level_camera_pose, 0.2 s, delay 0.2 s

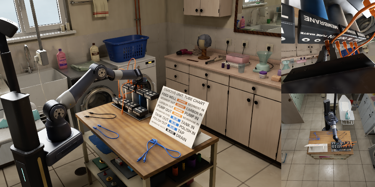R -39 735 1992, 12 66 74, -99 1 15, 12. Base. Camera 935, -2 37 93, 100 6 0
R490684748512566574401501515012 B500500500

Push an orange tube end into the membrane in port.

R490683748511567573401500515000
